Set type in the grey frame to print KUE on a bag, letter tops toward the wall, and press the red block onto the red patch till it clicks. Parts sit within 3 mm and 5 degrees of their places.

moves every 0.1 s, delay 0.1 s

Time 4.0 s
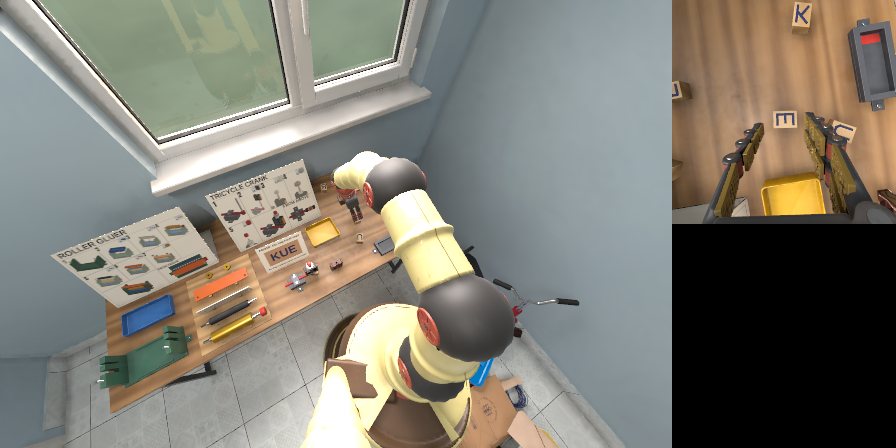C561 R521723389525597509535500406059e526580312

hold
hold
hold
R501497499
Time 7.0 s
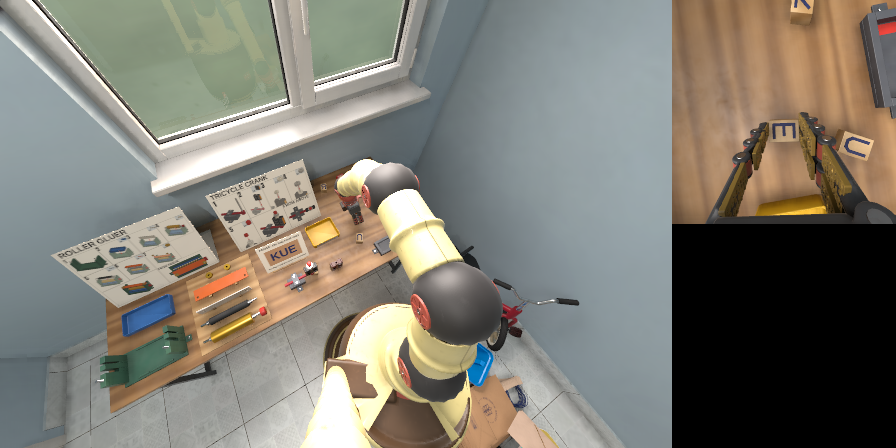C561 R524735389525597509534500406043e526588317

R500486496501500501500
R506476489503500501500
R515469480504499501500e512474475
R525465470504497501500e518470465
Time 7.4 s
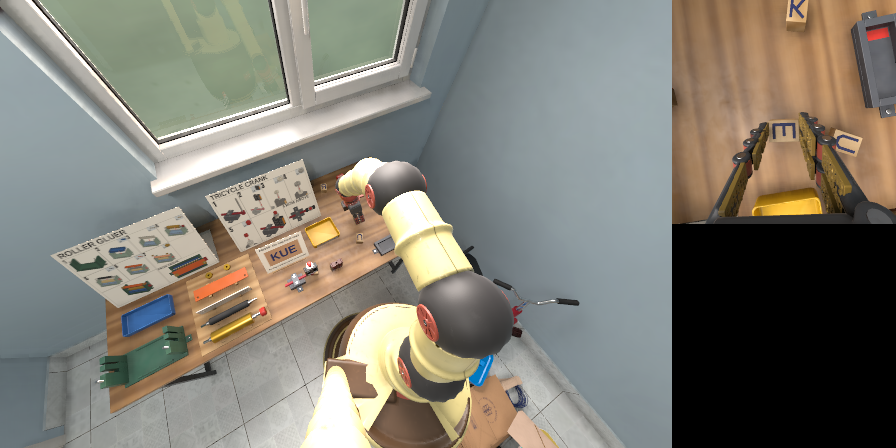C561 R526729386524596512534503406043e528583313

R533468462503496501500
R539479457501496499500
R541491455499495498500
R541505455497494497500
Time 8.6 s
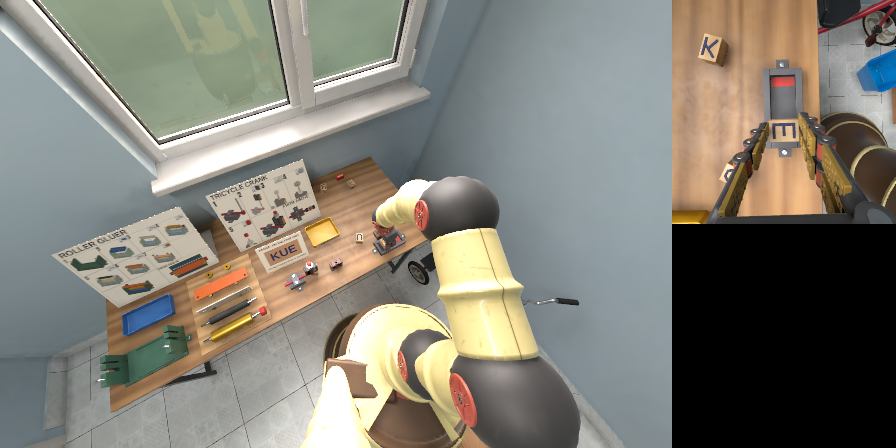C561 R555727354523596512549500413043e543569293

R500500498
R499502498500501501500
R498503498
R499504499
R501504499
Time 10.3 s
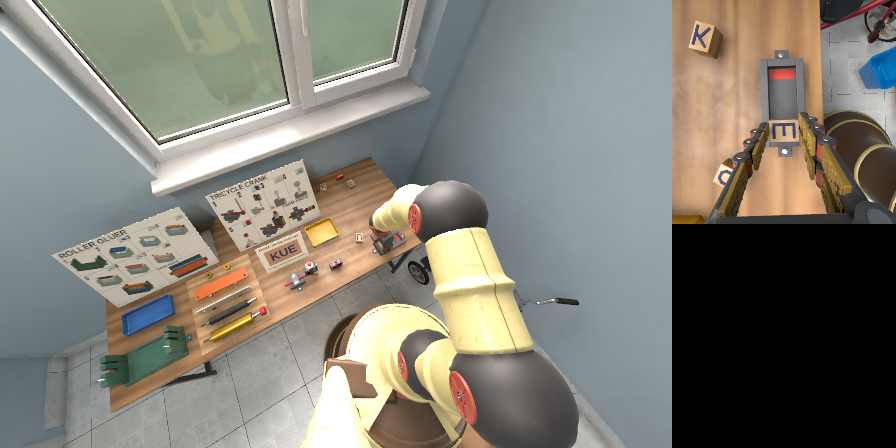C561 R553732353523596513548500412043e542573294

hold
hold
hold
hold
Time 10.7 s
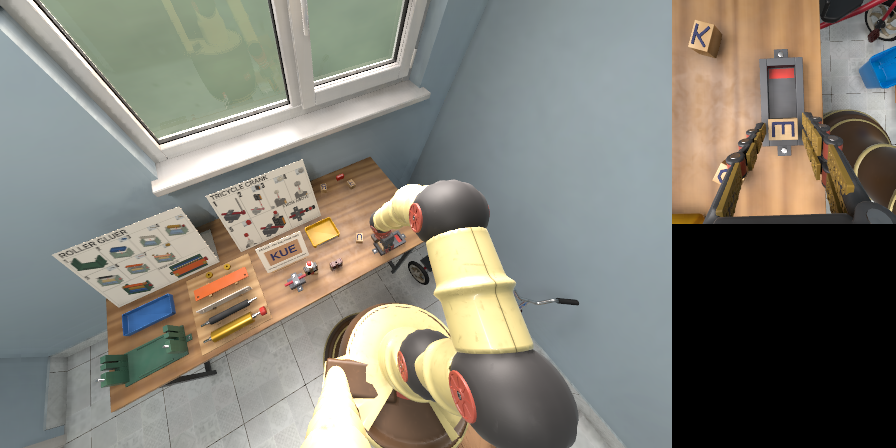C561 R553732353523597513548500412053e542573294

hold
R500492499500500500506
R500486499500500501500
R501481500500499504500
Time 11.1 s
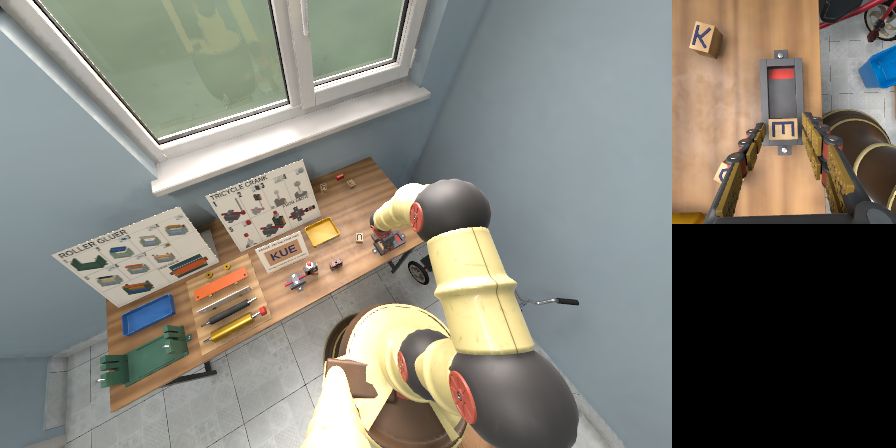C561 R553730353522597513548500412053e542572294

R501480499501498507500
R500479500503497509500
R500479499504497510500
R500480499506498509500
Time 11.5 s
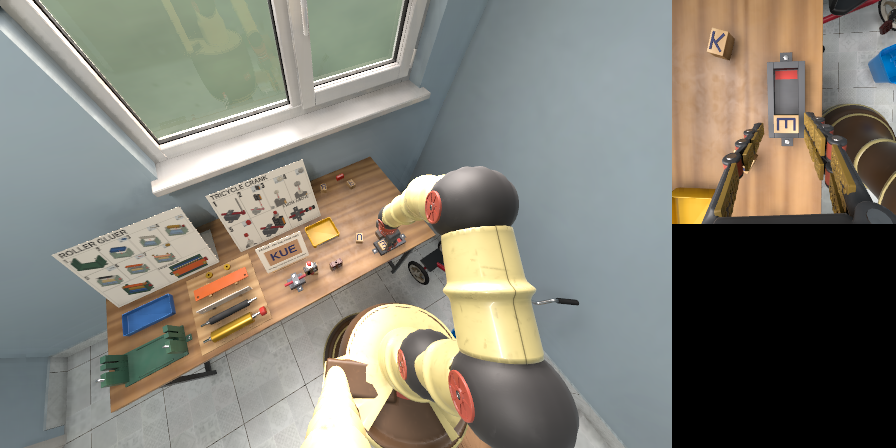C561 R552722353512598516550508414059e545564292

R501482500507498507500
R501483500508499505500
R501485500508499503500
R500488499507499502500
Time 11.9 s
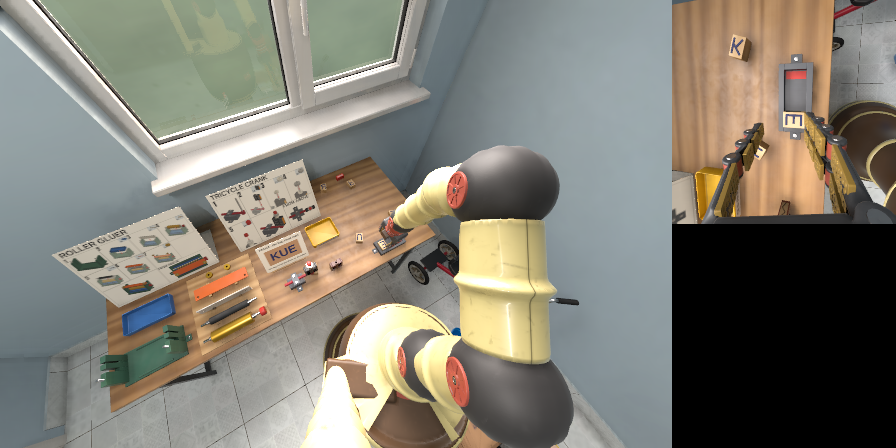C561 R552715353502596526551522417059e549554291

R500491499505499501500
R500495499503500500500
hold
hold
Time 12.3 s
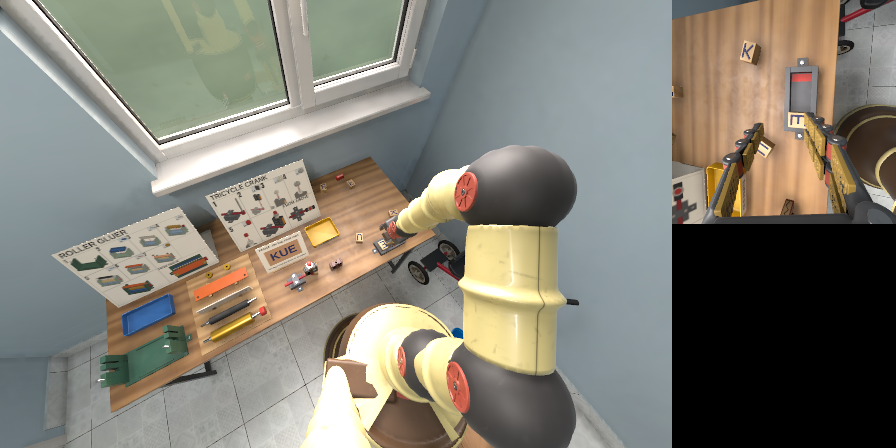C561 R552713353501594533551528419059e550551288

hold
hold
hold
R495501501498501501500
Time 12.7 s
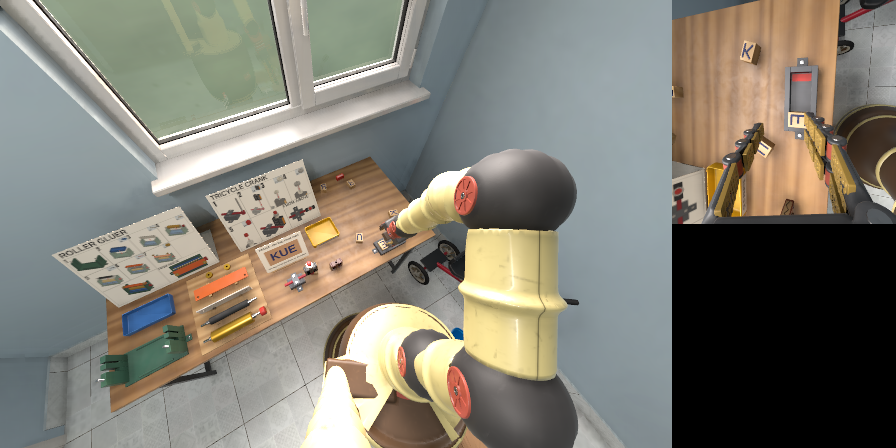C561 R552713353501595533551527418059e550552287

R488503503496503502500
R480506506493505502500
R474508507492507501500
R469509508491509499500
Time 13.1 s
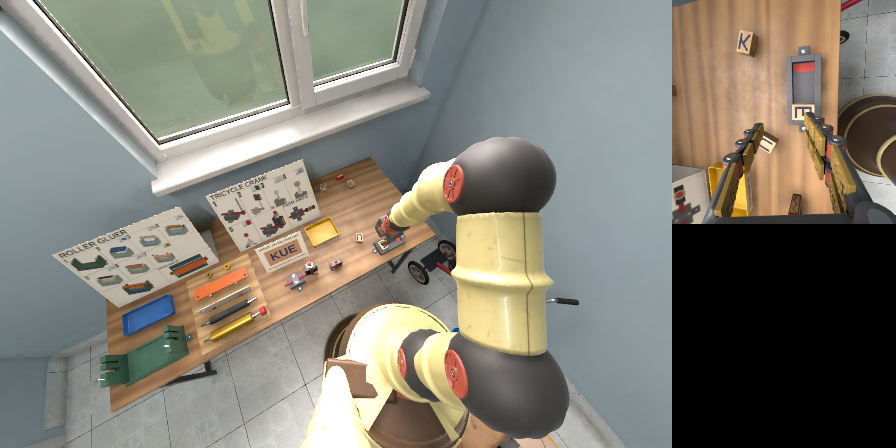C561 R546715356501597526546522414059e547552293

R468510508491512497500
R468510509492515495500
R469511509492518492500
R471509509494520489500
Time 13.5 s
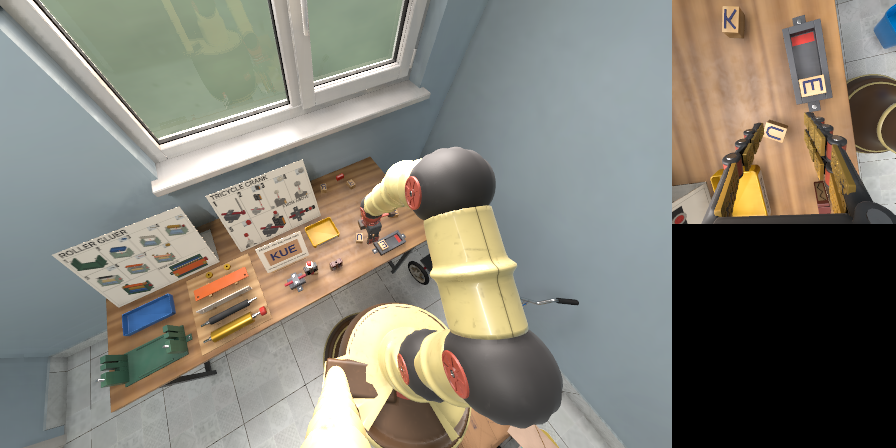C561 R533720360511599512530508405059e538560297

R473509507496520488500
R479507505499518489500
R485504503500514491500
R493501501500508495500
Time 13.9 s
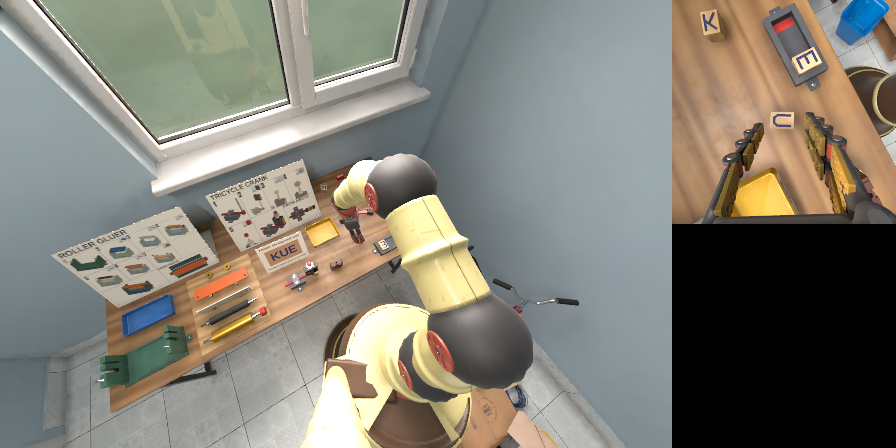C561 R523723362530595501503500400059e525570304

hold
hold
hold
R502503500
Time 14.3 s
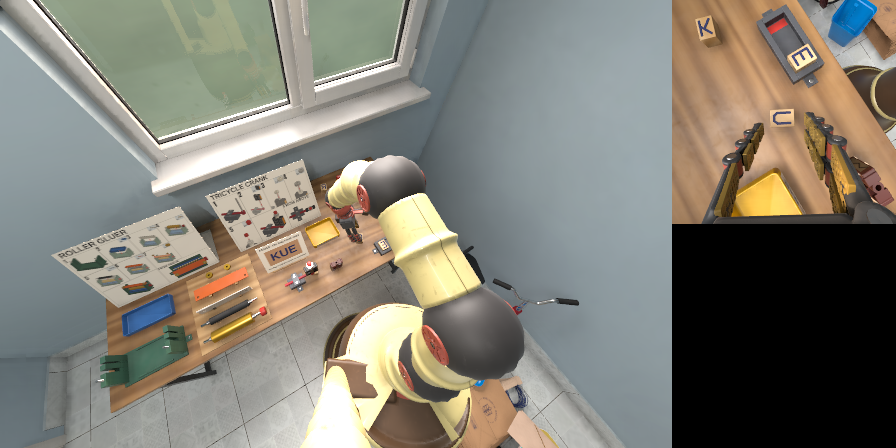C561 R522724363533595499499500400059e522573306

R504508501
R507514501
R508517500
R508518498
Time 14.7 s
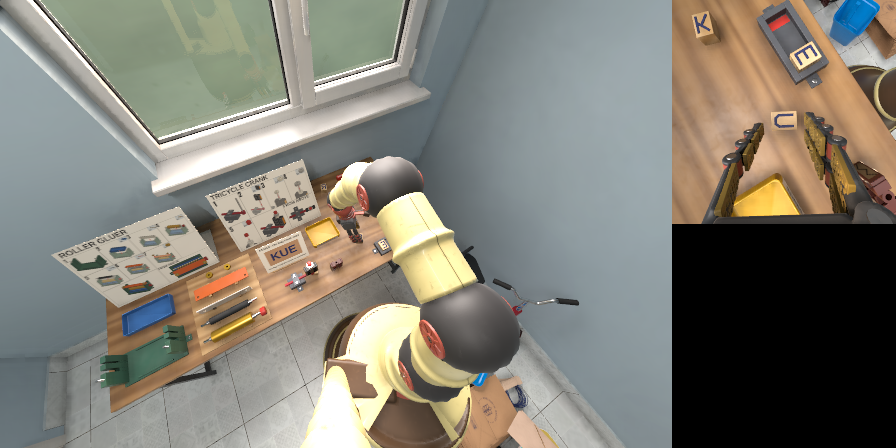C561 R524729364532595499499500400059e522575308

R507516499501500500477
R505510499
R503505499
hold
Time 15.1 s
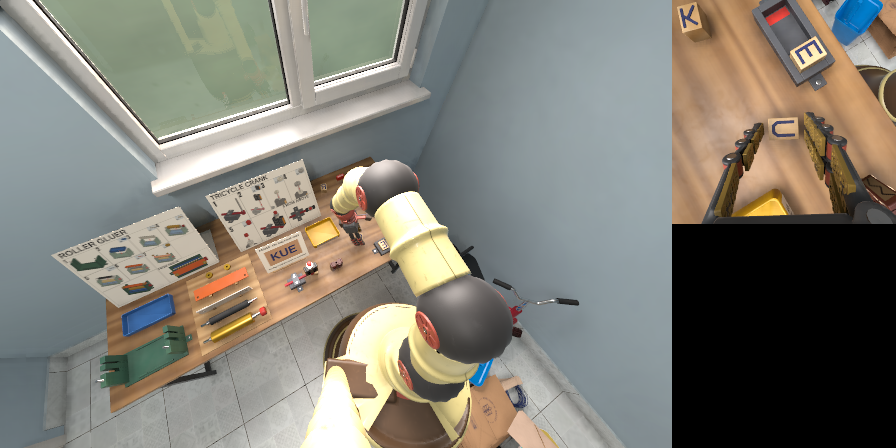C561 R526735363533595500499500400058e522580311

hold
hold
hold
hold
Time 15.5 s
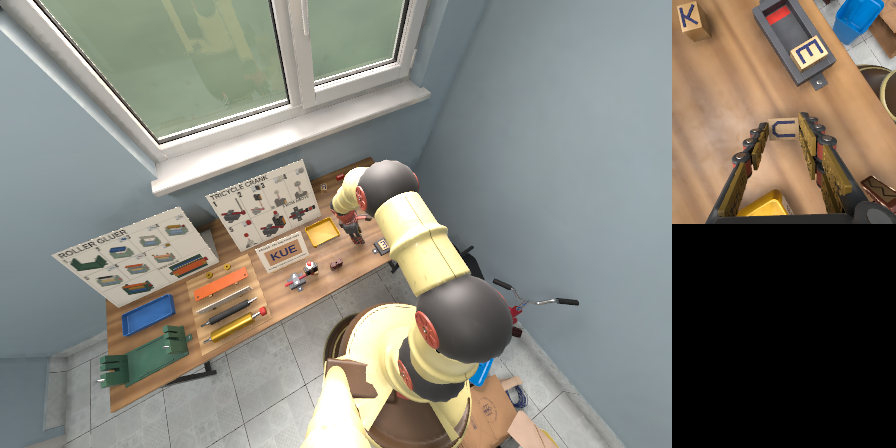C561 R526735363533595500499500400044e522580311

hold
R499494499500500501490
R498488499501501501500
R499483499504503504500
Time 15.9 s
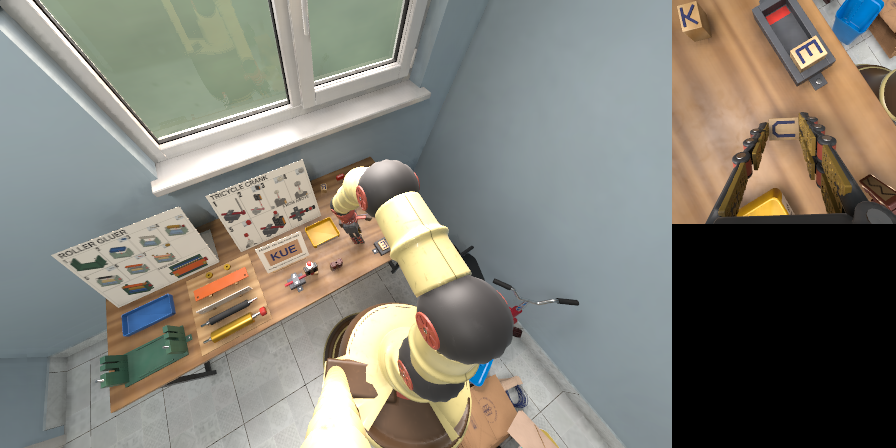C561 R525734363532595500499500400043e523580311

R502482499507505507500
R506482499509510510500
R509482499510515512500e521483483
R512483499510520513500e523484483
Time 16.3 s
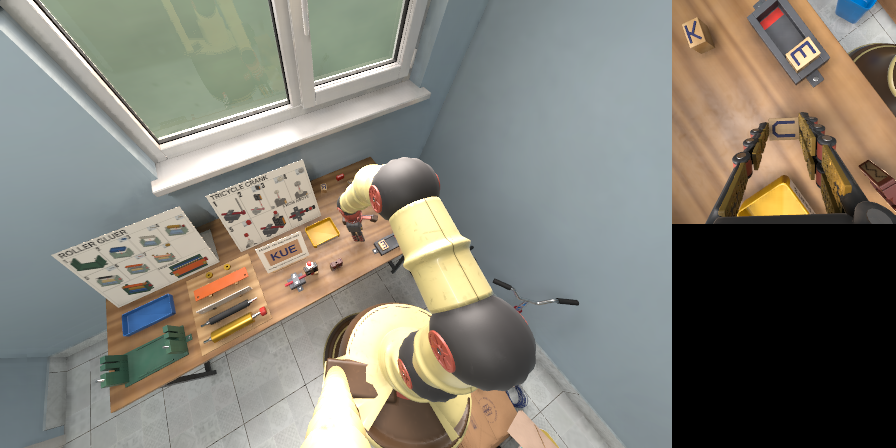C561 R526727363522597507487510401043e527573305

R515484499510525513500e523486484
R517485499509531513500e521488486
R520486497507535512500e519491488
R521488497505538511500e517493490
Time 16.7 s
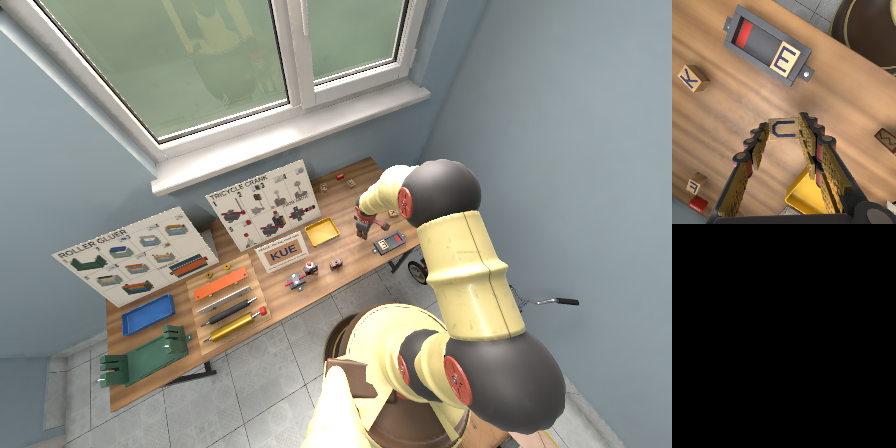C561 R532721363508598516447517417043e536566297

R522489497503540511500e515494493
R523492496501542510500e514496496
R524494496501543510500e514498497
R524497495500543510500e513500499
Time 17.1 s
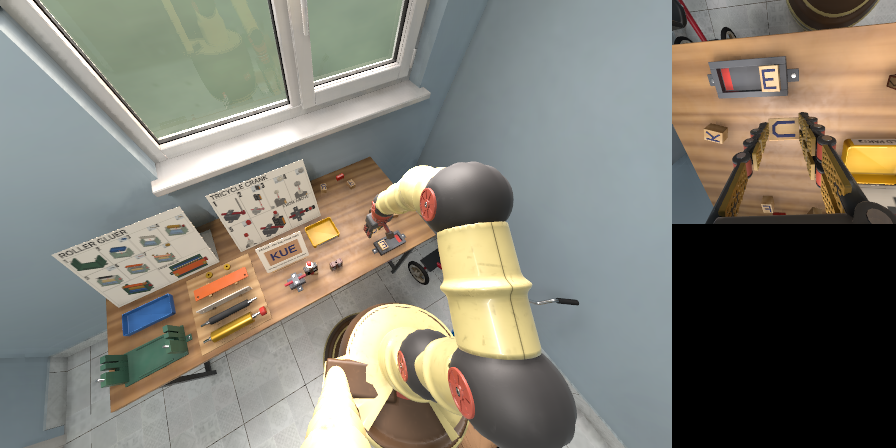C561 R541718363502599517408509463043e543562293

R524499495499543510500e514501502
R523501495497543509500e513503506
R522504495495542509500e514506510
R521506496493540510500e516508514
